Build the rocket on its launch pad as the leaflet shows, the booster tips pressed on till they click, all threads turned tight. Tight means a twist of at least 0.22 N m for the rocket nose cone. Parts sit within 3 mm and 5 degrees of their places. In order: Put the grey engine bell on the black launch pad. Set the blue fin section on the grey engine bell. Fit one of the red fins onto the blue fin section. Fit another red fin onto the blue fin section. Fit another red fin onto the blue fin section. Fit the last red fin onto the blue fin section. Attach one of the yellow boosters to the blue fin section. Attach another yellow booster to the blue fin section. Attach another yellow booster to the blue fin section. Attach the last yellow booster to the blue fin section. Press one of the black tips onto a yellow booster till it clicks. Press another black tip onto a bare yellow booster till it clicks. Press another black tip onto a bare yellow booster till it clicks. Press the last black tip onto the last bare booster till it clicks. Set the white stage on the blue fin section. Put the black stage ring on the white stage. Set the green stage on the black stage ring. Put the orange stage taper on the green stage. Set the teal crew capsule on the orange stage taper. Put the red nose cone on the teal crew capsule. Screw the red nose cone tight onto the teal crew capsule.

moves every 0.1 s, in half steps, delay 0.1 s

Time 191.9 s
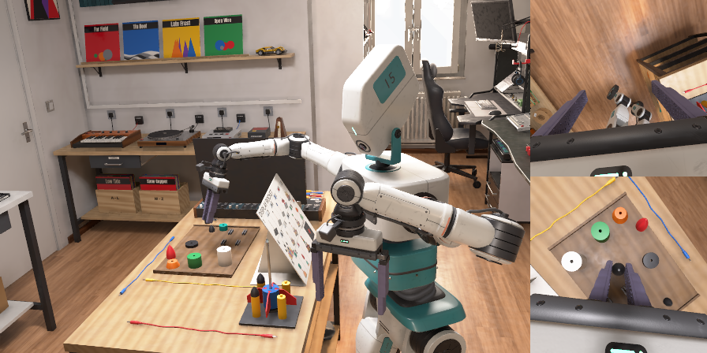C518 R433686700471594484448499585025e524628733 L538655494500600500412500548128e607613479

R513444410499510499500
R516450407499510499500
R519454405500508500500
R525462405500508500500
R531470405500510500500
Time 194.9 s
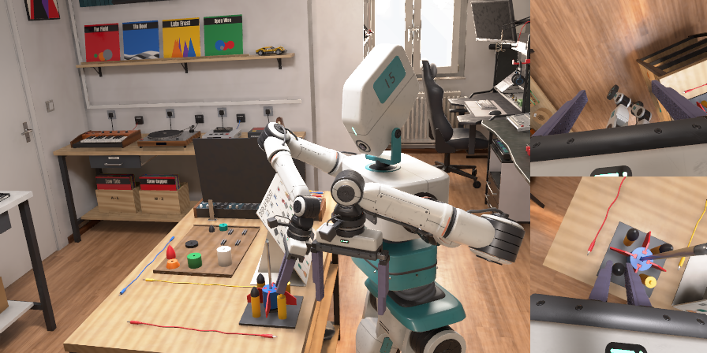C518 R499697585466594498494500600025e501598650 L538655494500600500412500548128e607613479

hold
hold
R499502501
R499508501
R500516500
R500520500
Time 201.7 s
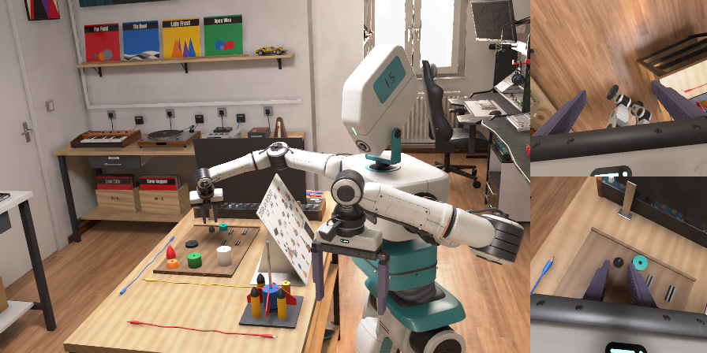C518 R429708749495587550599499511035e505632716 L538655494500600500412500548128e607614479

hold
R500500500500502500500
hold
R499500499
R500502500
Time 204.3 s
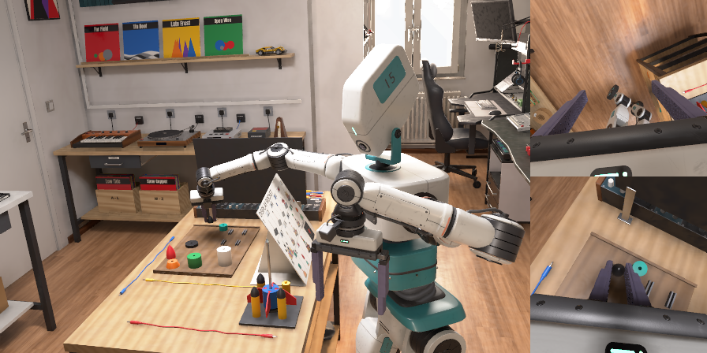C518 R429705751494586550599500512024e506633717 L538655494500600500412500548128e607613479

R503436422500486500500
R503444414499484499500e508466503
R505448410499482499500
R502448407499482499500
R503446408499482499500
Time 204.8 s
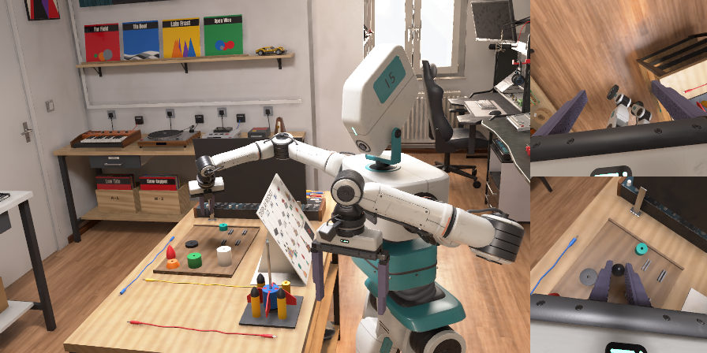C518 R430689729487586549596500526024e509623719 L538655494500600500412500548128e607613479

R503446408499482499500
R503448408501482499500
R502448407501482499500
R502448407499482499500e489466470
R503448408499480499500
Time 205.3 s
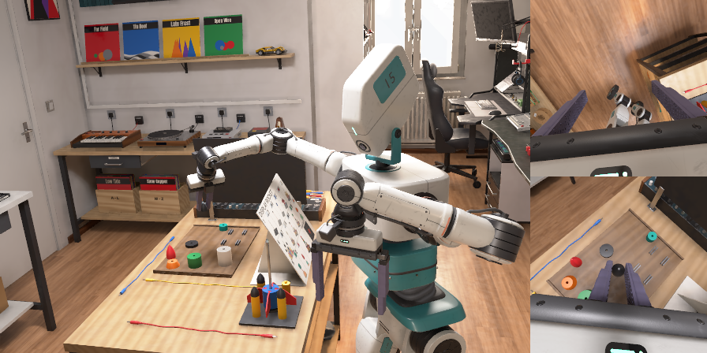C518 R430674703479586546590499543024e507617715 L538655494500600500412500548128e607613479

R503446408500480500500
R505446407500482500500
R509452406499482499500
R514458404499480499500
R522466402500478500500
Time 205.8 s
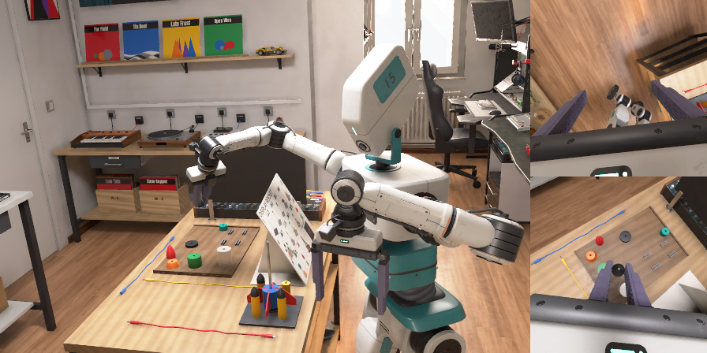C518 R432660677471586541581499559024e504608705 L538655494500600500412500548128e607613479

R535478404500478500500e496476469
R546494408499476499500e500480476
R556508412499476499500e498488483
R564522421499478499500e498494489
R572534430499480499500
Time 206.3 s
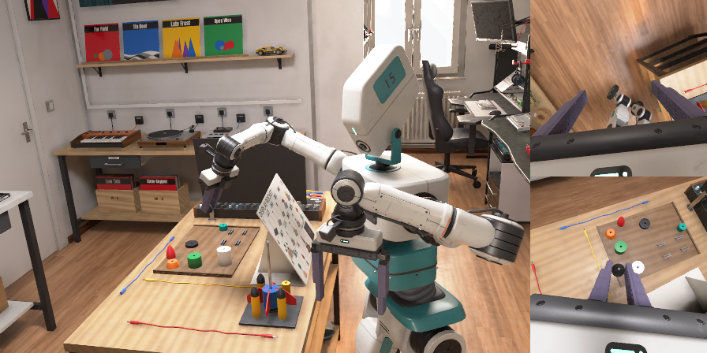C518 R444657652462586534566499575024e502603697 L538655494500600500412500548128e607614479

R573540437499482499500
R574544439499482499500
R575546440499482499500
R577548442499480499500
R577546442500480497500
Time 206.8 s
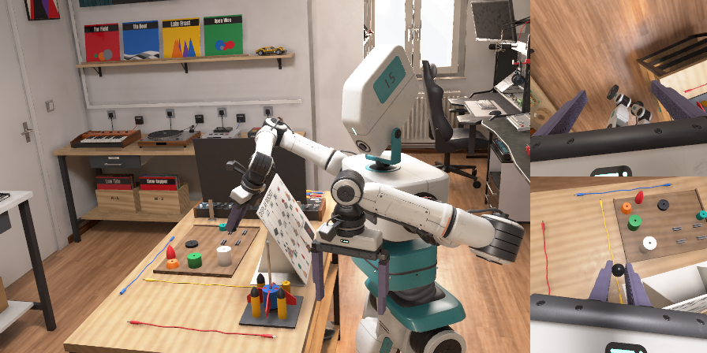C518 R464669635457586526551499586024e501603692 L538655494500600500412500548128e607614479

R575546440500482497500e488496451
R575546440499482499500
R575546440499482499500
R575546440499480499500
R575546440499480499500
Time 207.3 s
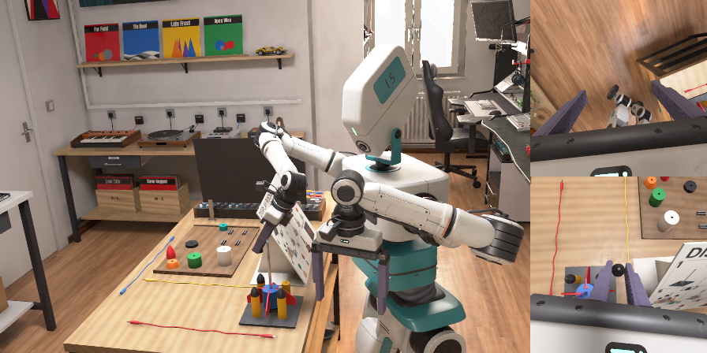C518 R485681619453586518535499594024e497603678 L538655494500600500412500548128e607614479

R572546443499482499500
R566546448501484499500
R547546463501488499500
R527544479499492499500
R512528492
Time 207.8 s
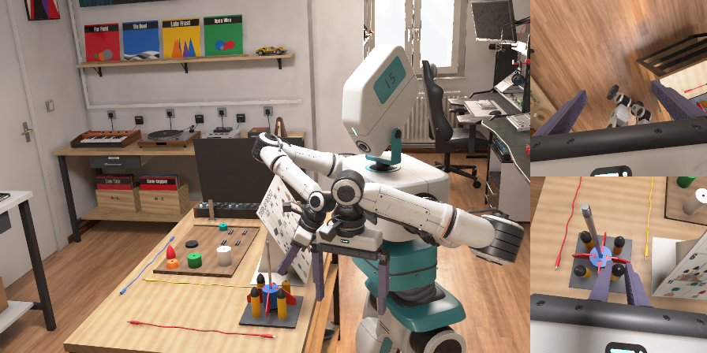C518 R502694606451587512521498598024e495608657 L538655494500600500412500548128e607614479

hold
hold
hold
R500500500
R500502500500500503500
R500510500
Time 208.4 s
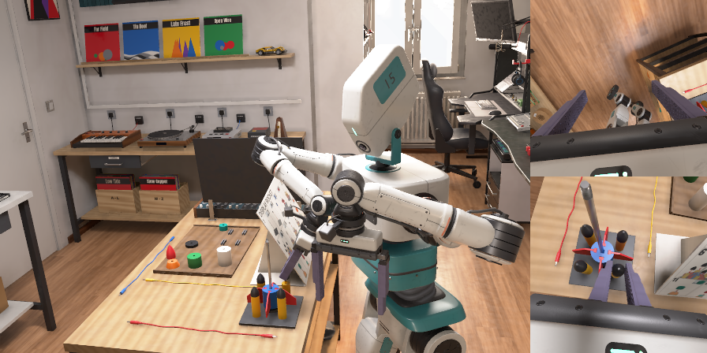C518 R502696605452587511520499598024e495610655 L538655494500600500412500548128e607614479

R500516500e502502490
R500518500
R500518500
R500522500
R500524500
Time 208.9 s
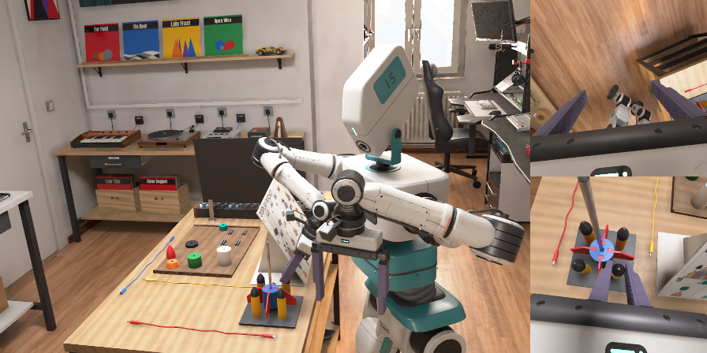C518 R502700605450586511520500598024e495611653 L538655494500600500412500548128e607614479

R501522501500500497500
R501516501
R501510501
R501504501
R500502500
hold
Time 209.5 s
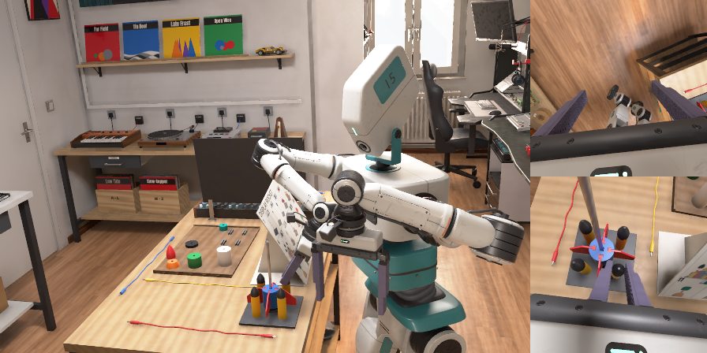C518 R502701605450586511520500598024e495612652 L538655494500600500412500548128e607614479

hold
hold
R501502501501500499510
hold
hold
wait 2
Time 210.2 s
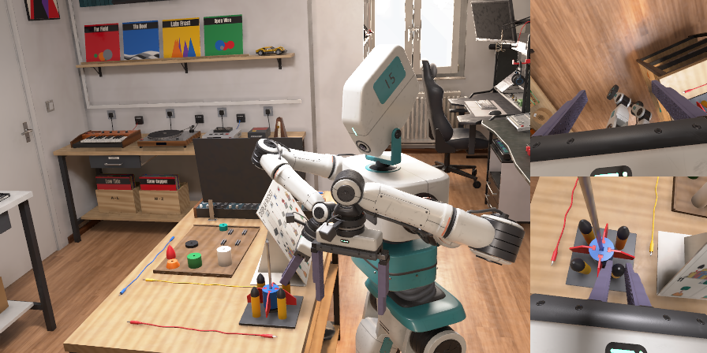C518 R503701605451586511521499598030e495612652 L538655494500600500412500548128e607614479

hold
R501496499
R513476496
R519454497499502501500
R499440511499510501500
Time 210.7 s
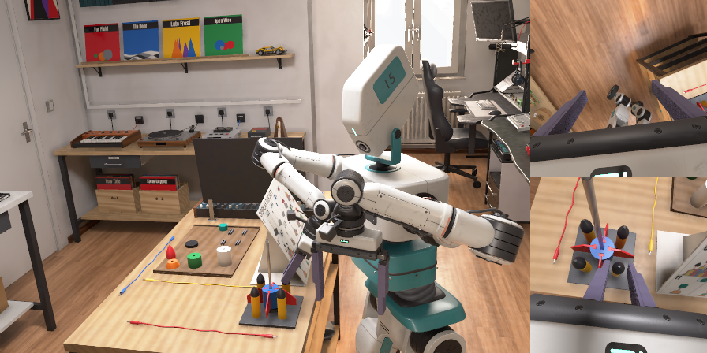C518 R504698605451587511521499598034e495611652 L538655494500600500412500548128e607614479

R470436530501520501505
R441446545501528501500
R424460553501532501507
R415466558501534501500
R415464558503534503503e504490558
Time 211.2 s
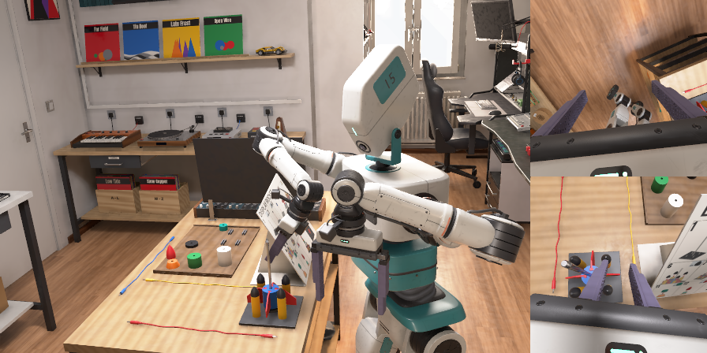C518 R492683615454586522542499591041e496605665 L538655494500600501412500548128e607614479

R416464556503534503500e506490548
R415466555503534503503e505494541
R415466558503534503500e507494534
R418470558503534503503e512482522
R423478561503534503500e511484515
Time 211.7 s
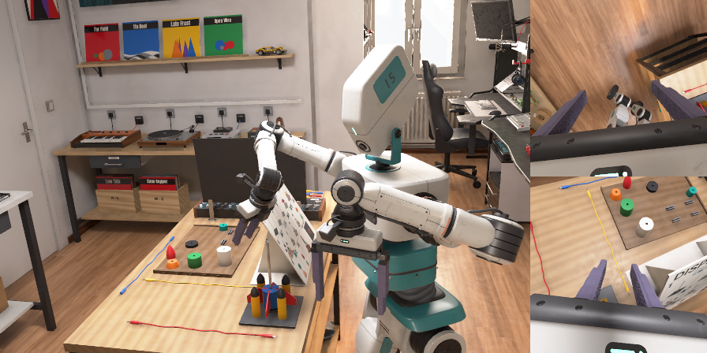C518 R468674631463585537569498572050e497603678 L538655494500600500412500548128e607614479

R430488563503534506503
R441504566503536506500
R451520568503536503503
R462536569503536503500
R475550571503536503503
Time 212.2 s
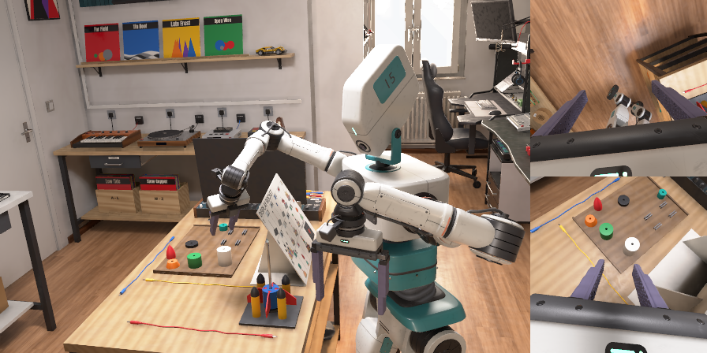C518 R452675649476583550589499545056e498604683 L538655494500600500412500548128e607614479

R486564571504536502500
R495574569504534502500
R501580564501528501500
R503578557501522501500
R502566541501514501500
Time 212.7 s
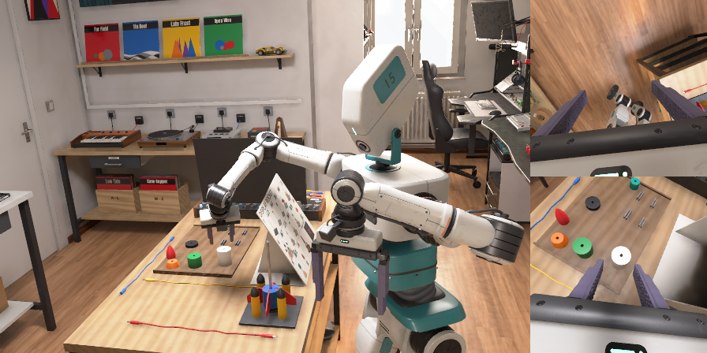C518 R450694668492582557599499515059e495614688 L538655494500600500412500548128e607614479

R500550524500506500503e497518505
R499528511500502500500
hold
hold
hold
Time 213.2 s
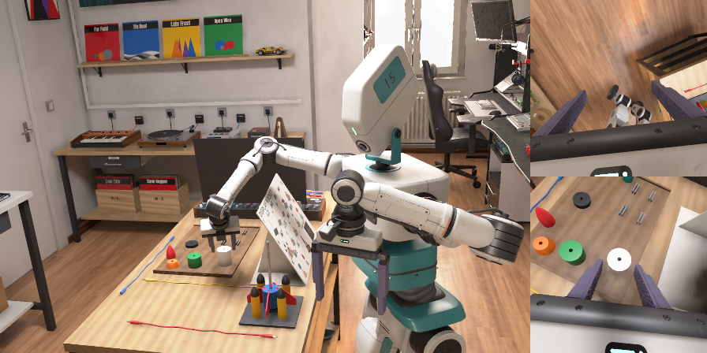C518 R450703672495581558599499510062e494619690 L538655494500600500412500548128e607614479

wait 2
R499514511
R499528523
R498532528
R497530524e503522521
R499524520e502526520
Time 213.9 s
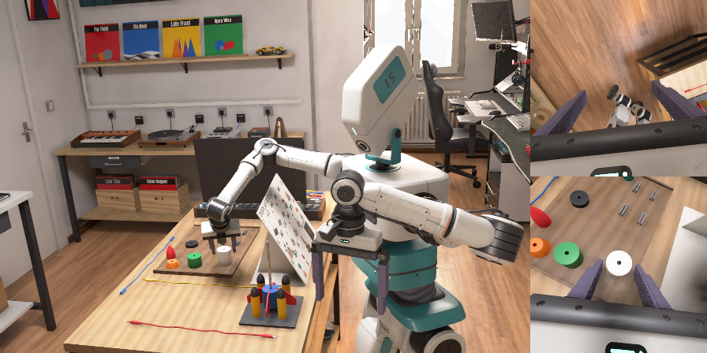C518 R449708676495581558599499510062e494621692 L538655494500600500412500548128e607614479

R499518514e502518514
R498510507
hold
hold
R500500500500500500460
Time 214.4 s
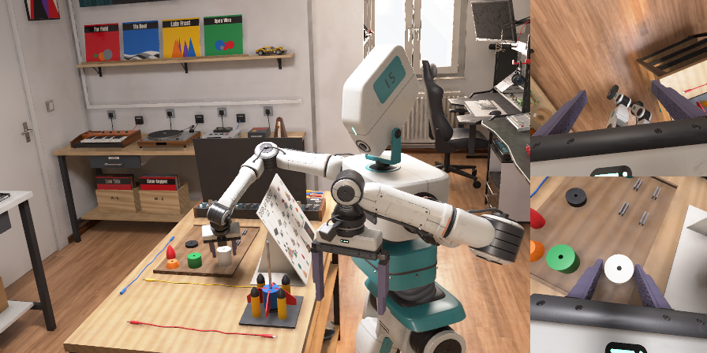C518 R449712679495582558599499510062e494625695 L538655494500600500412500548128e607614479

R500500500500500500460
R500500500500500500460
hold
R500500500500500500490
R500500500500500500490
R500500500500500500490
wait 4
R501484499
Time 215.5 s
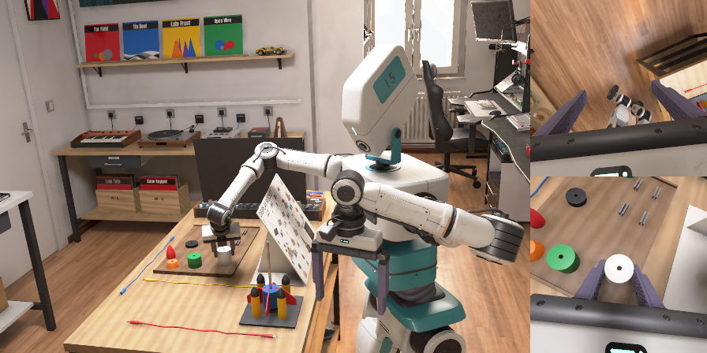C518 R449712679495582558599499510050e494625695 L538655494500600500412500548128e607614479

R502464496
R501442486
R503428476500498500500
R509420465500490500500
R515418457500480500500
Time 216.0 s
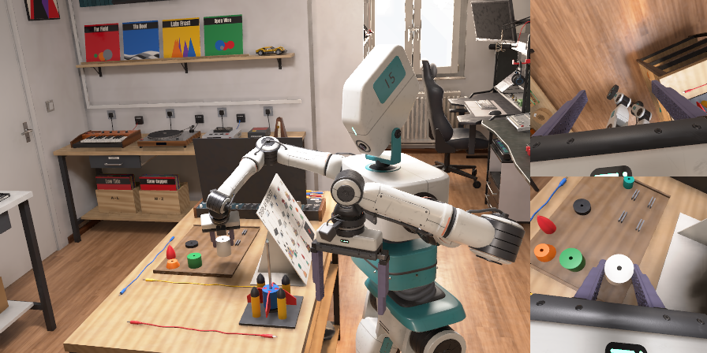C518 R450698675493582557599500512050e495620695 L538655494500600500412500548128e607614479

R521422452501472499500
R524428449501466499500
R524432449500464500500
R524432449500464500500e516458497
R525432448499466499500e519448488
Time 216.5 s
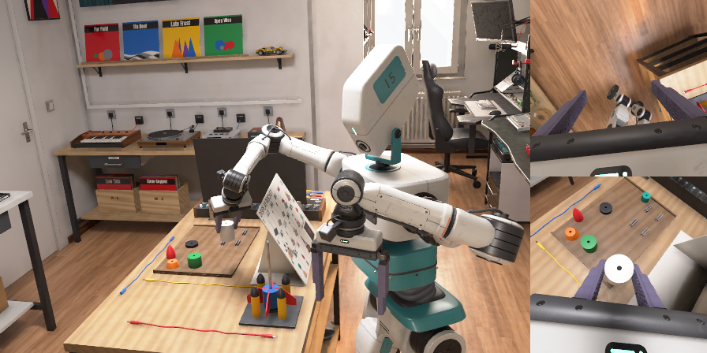C518 R456678662476582553591500541050e499610695 L538655494500600500412500548128e607613479

R525432448500466497500e525440486
R526432445501464499500e523450487
R526434445500464500500e522460491
R527438443499464499500e529450487
R529444442499464499500e528452486
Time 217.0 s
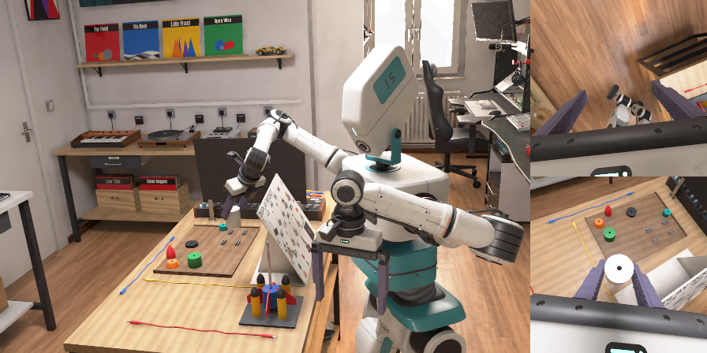C518 R463659647460582542572499569050e504596692 L538655494500600500412500548128e607614479

R532450439500464500500e519466485
R533458435500464500500e514476482
R535466431500464500500e511480479
R538472428499464499500e508482476
R541480426499464499500
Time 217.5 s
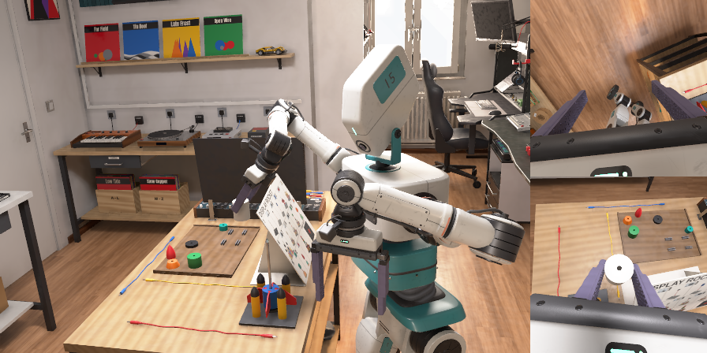C518 R472647629449582526544499590050e510587687 L538655494500600500412500548128e607614479

R542488424499464499500
R542494422500464500500
R544498417500464500500
R545502419499464499500
R544506426499468499500
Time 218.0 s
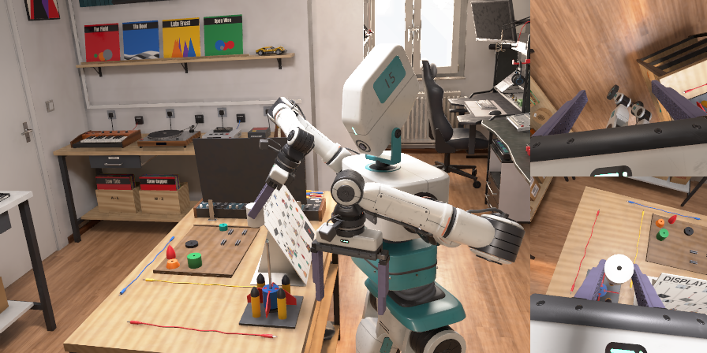C518 R484645607443582507511499599050e511583678 L538655494500600500412500548128e607613479

R533518444499476499500e500498470
R520528463499484499500
R509520484
hold
R499500501500498500500
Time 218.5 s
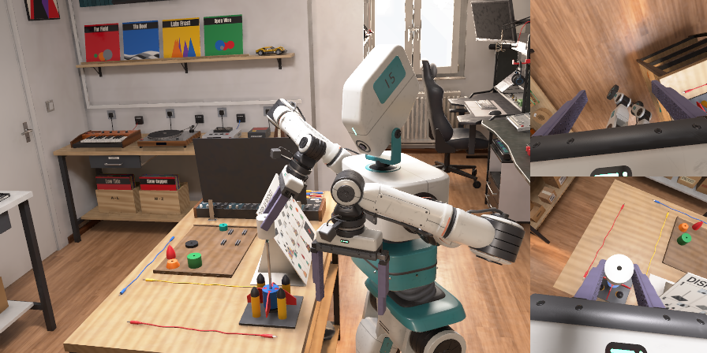C518 R490649596444582498495499600050e510583670 L538655494500600500412500548128e607614479

hold
R500500500
hold
R501500501500502503500
R503502503
R501510501500500503500
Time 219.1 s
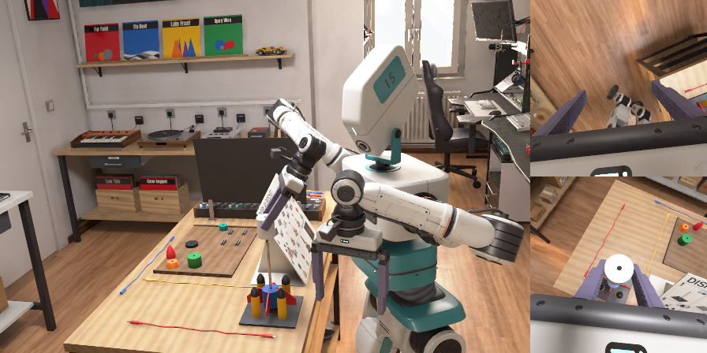C518 R490649597443582497494499600050e510583670 L538655494500600500412500548128e607614479

R500516500
R500520500
R500524500
R501540501
R500562500
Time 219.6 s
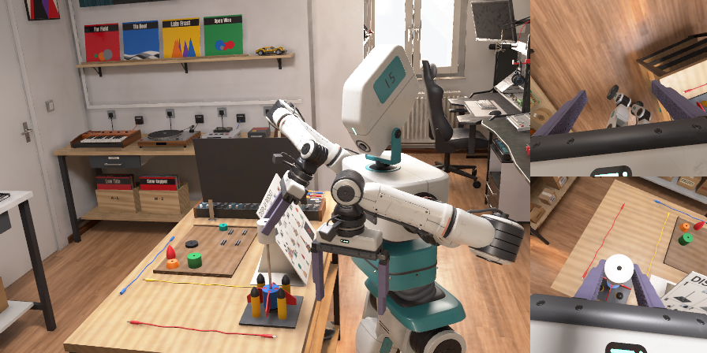C518 R490654597442581497494499600050e509584669 L538655494500600500412500548128e607614479

R500584500
R500598500
R501604501e476534465
R501602501e479536462
R501586501
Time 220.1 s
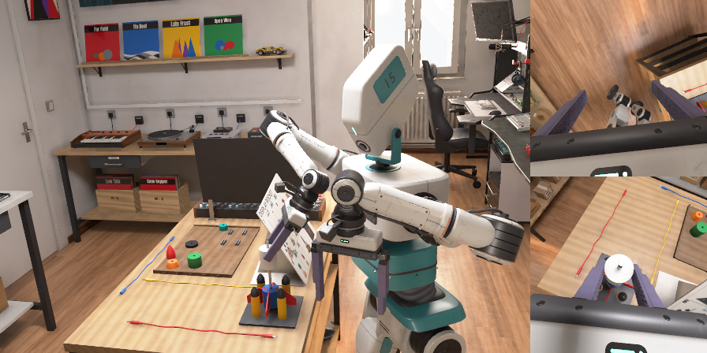C518 R490677597442581498495499600050e503592662 L538655494500600500412500548128e607613479

R501568501
R501544499
R500524500
R500510500
R501504501
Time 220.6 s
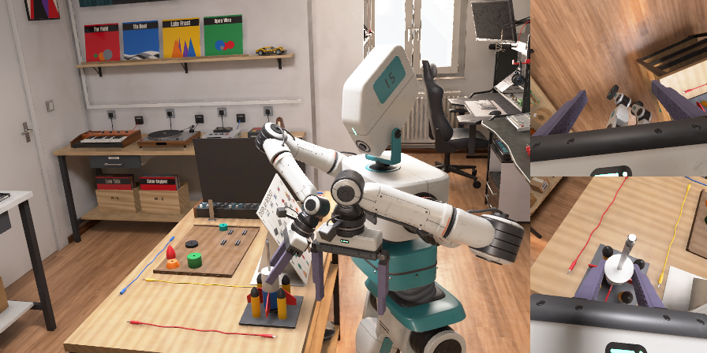C518 R490693597442581497494499600050e499600656 L538655494500600500412500548128e607614479

hold
hold
R501504501500500500510
hold
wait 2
R501496499
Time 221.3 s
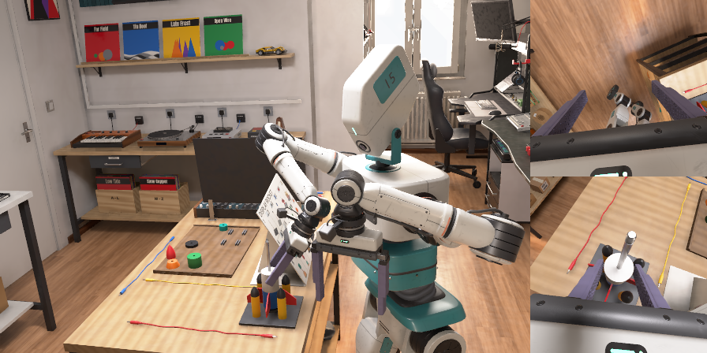C518 R491694597442581497494499600060e499600656 L538655494500600500412500548128e607614479

R514478501
R523454501
R510430502500504500500e520460522
R484418503500510500500e521460532
R452418503500514500500e514472539
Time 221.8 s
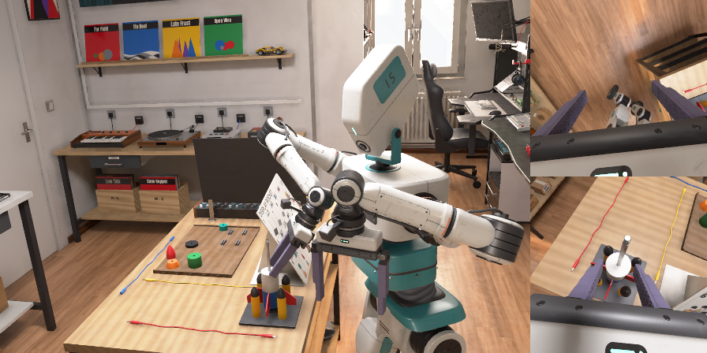C518 R493685597441581498495499600060e502595658 L538655494500600500412500548128e607614479

R428424503501516499500e508484536
R419428503501516499500e506488527
R419428503500516500500
R419430503499516501500
R416432508500516503500
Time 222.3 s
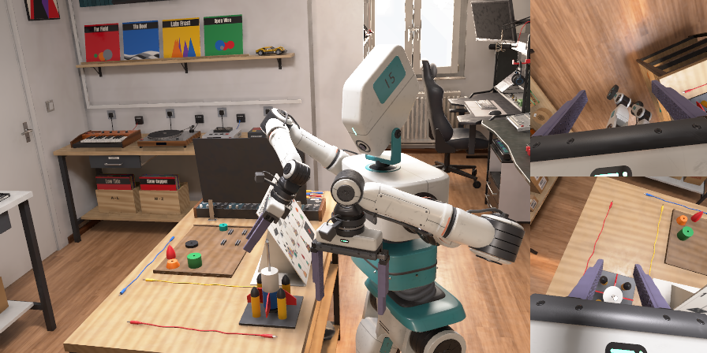C518 R476664598443582506510499600060e504590666 L538655494500600500412500548128e607613479

R415440522501518501500
R414452539500520500500
R419474559499522501500
R427496577500522503500
R442518588500520503500
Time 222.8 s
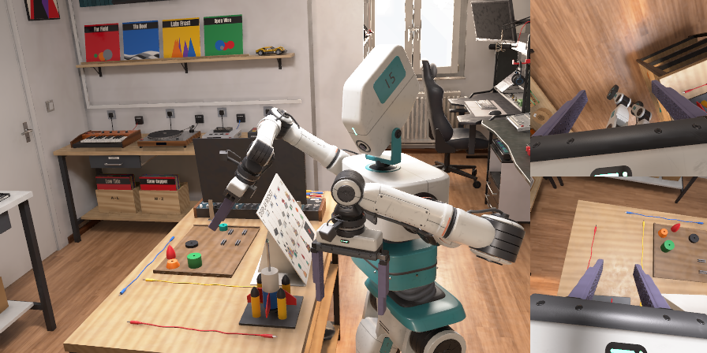C518 R453650607445582516528499596060e504591669 L538655494500600500412500548128e607614479

R457534593501520501500e496514552
R467544595501518501500
R468548593500516500500
R471552593500516500500
R471550593500516500500
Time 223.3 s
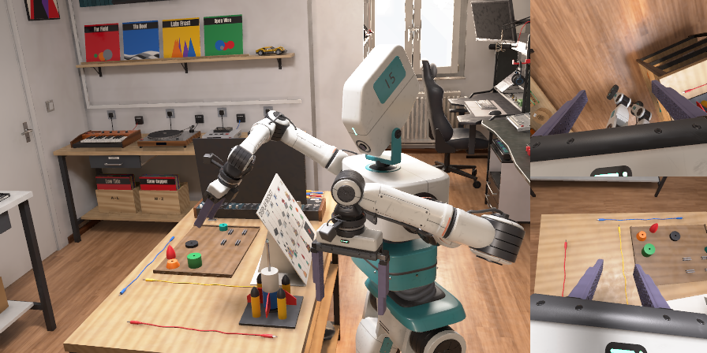C518 R440659632449582526544499590060e502596684 L538655494500600501412500548128e607614479

R472548595500516500500
R472550595500516500500e505524547
R471550593500516500500
R471548593501516501500
R472550592501516501500e502548547
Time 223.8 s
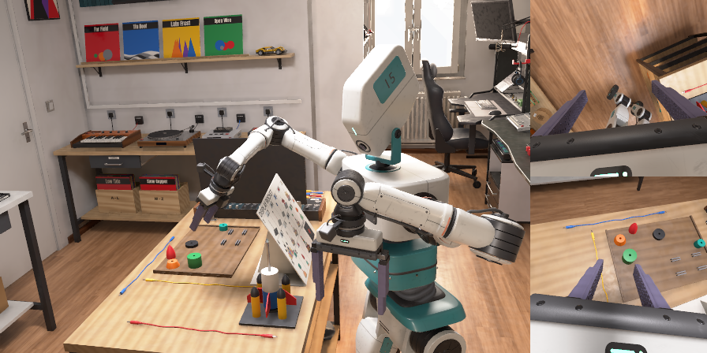C518 R433673658453582533557499582060e503604698 L538655494500600501412500548128e607614479

R474550593500516500500
R472548595500516500500
R471548593500516500500e505548536
R471550593500516500500
R472550595501516501500
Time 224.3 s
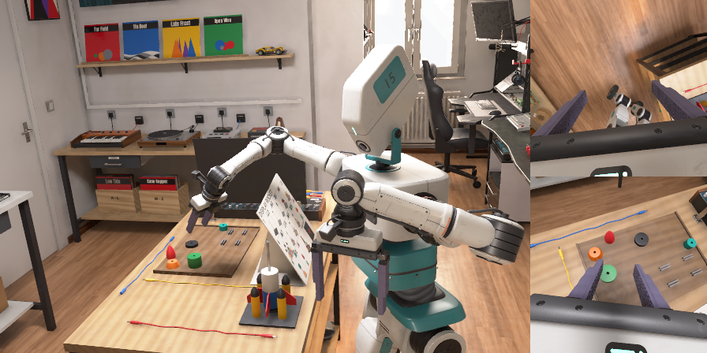C518 R425686684459582540569499572060e504616710 L538655494500600501412500548128e607614479

R472548592501514501500
R472550592500514500500
R473554586500514500500
R475556577501512501500
R482554551501508501500
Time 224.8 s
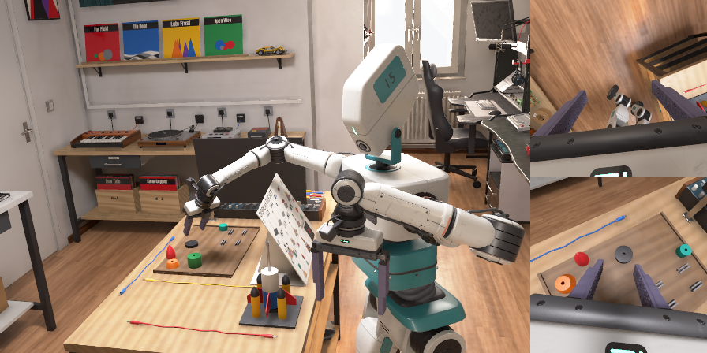C518 R417700709466582546579499561060e504626713 L538655494500600500412500548128e607614479

R487546528
R492526510
Re503508503
hold
hold
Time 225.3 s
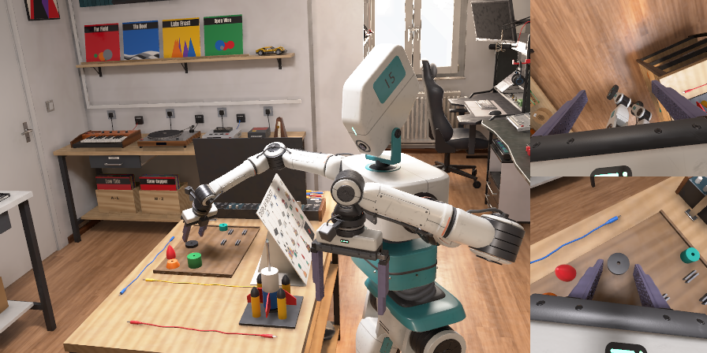C518 R414710717467582547581499559060e502631712 L538655494500600500412500548128e607614479

R494514508
R489528518
R488534519
R489530518
R492524515
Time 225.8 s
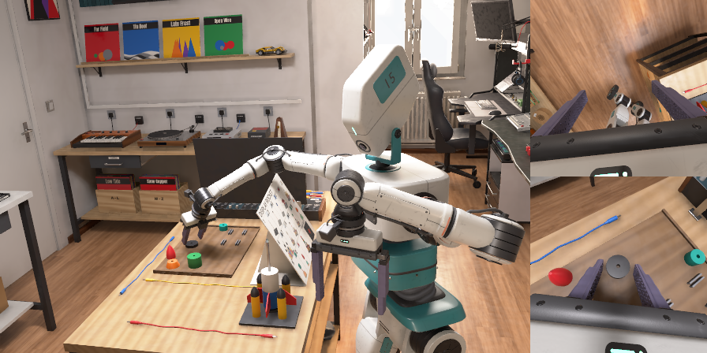C518 R412715720467582547581499558060e501634711 L538655494500600500412500548128e607614479

R494518511
R496508504
hold
R500500500
R500500500500500500460
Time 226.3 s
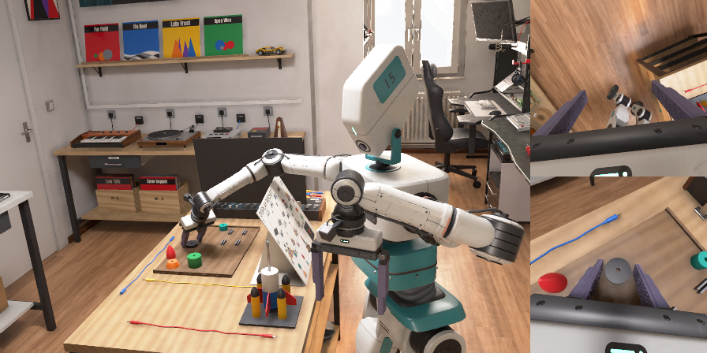C518 R411719722467582547581499559060e500636709 L538655494500600500412500548128e607614479

R500500500500500500460
R500500500500500500460
hold
R500500500500500500460
R500500500500500500490
R500500500500500500490
R500500500500500500490
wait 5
R501482499
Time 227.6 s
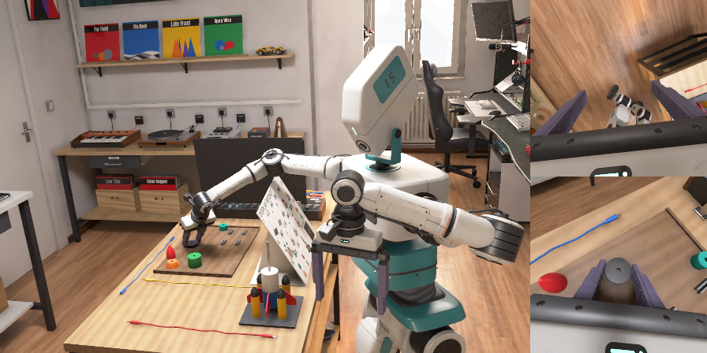C518 R411719722467582547581499559051e501636709 L538655494500600500412500548128e607614479

R502462496
R508442488
R517430477500498500500
R525430459500486500500
R531440445499476499500
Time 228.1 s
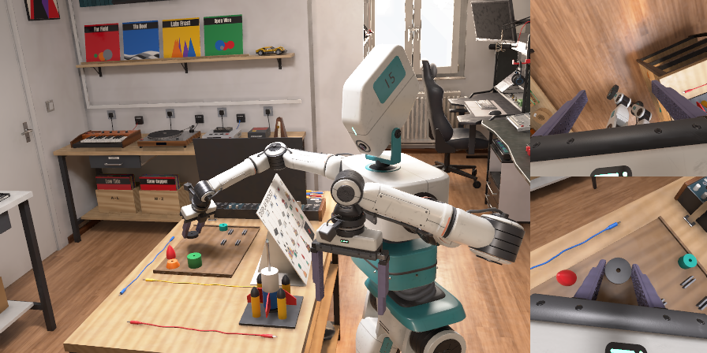C518 R413705718465582546580499561051e503631713 L538655494500600500412500548128e607613479

R537456437499468499500
R539468433500464500500
R540474431501464499500
R539474430500464497500e527488524
R538472428499462499500
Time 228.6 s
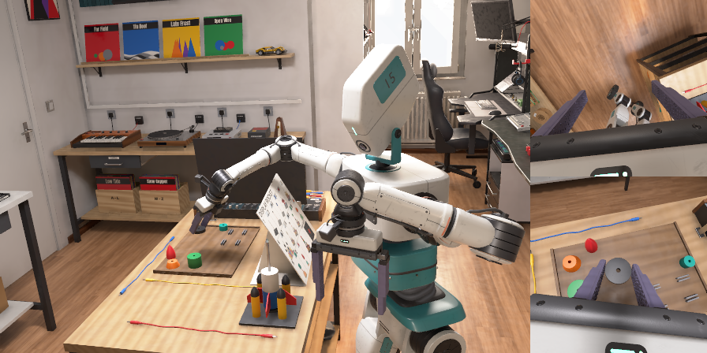C518 R424694700453581534557499582051e513627724 L538655494500600501412500548128e607613479

R539474430499462499500
R539474430499462499500
R541474429499462499500
R541472429499462499500
R542472430499462499500
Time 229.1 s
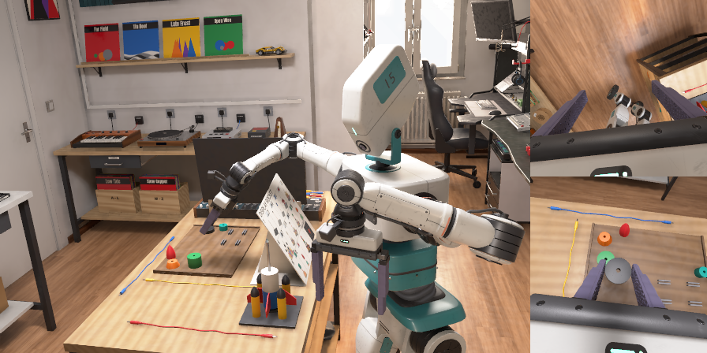C518 R435687681444582514524499597051e519626729 L538655494500600500412500548128e607614479

R542472430499464499500e511490506
R543474429500464500500
R542472427500462500500
R542472430499462499500
R543474431499462499500
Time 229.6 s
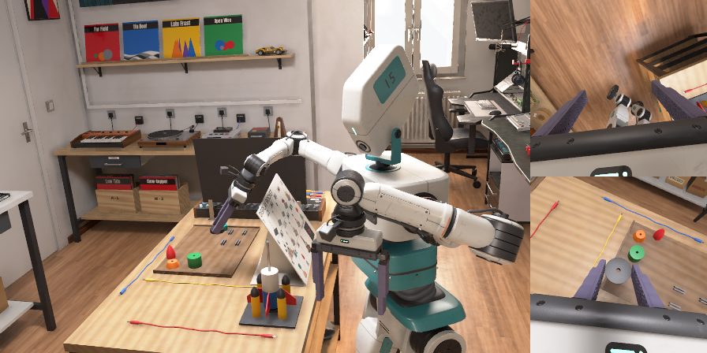C518 R447679661443582494489499599051e522624731 L538655494500600500412500548128e607614479

R543474429499462499500
R545472427499464499500
R546472429500464500500e492478488
R545472430500462500500
R545472430499462499500
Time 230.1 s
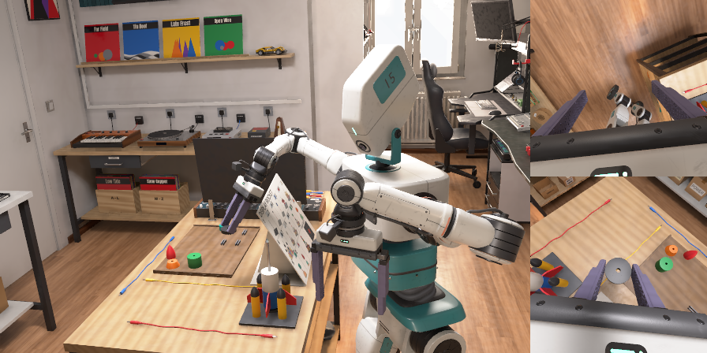C518 R459671642449582475455499589051e520621729 L538655494500600500412500548128e607614479

R545472430499462499500
R546472432499462499500
R548472430499462499500
R548472430499462499500e482476474
R546472432500462500500e482472471
